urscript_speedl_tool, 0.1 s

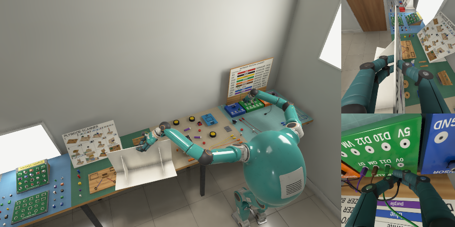R 641 1403 1720, -1 84 55, -98 10 -17, 0, tips 0 -6 144, 12 -3 142, -12 13 147. L -298 1089 927, -78 62 -12, -17 -2 99, 0, tips 0 5 145, 12 -11 145, -12 -7 145. Base. Camera 2305, -6 66 75, 100 8 0

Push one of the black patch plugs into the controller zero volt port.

speedl(in_tool([0.013, 0.003, 0.021, 0.04, 0.06, -0.03]), a=5) # right
rq_move(255) # right
set_thumb([0.000, 0.000, 0.000]) # right
set_index([0.000, 0.000, 0.000]) # right
set_middle([0.000, 0.000, 0.000]) # right
speedl(in_tool([0.000, 0.000, 0.000, 0.00, 0.00, 0.00]), a=5) # left
rq_move(255) # left
set_thumb([0.000, 0.000, 0.000]) # left
set_index([0.000, 0.000, 0.000]) # left
set_middle([0.000, 0.000, 0.000]) # left
set_base([0.000, 0.000, 0.00])
